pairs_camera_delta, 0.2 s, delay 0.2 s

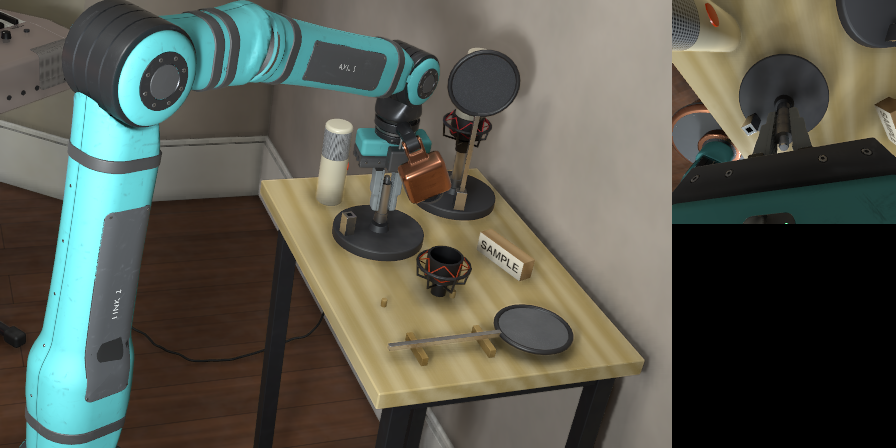R 76 -36 1795, -13 85 51, 97 0 24, 17. Camera 944, 12 -85 -51

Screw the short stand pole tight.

position x=+0 y=+0 z=+0 rotation rx=-5.2 ry=+34.9 rz=+21.0 grip=-17
